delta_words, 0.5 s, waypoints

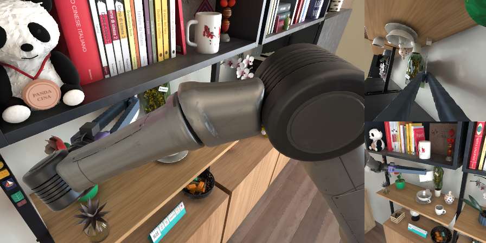R -189 377 680, 10 15 98, -99 0 10, 0. Camera 586, 0 55 83, 100 0 0

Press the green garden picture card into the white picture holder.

R down 9 tipaway 0 open 1
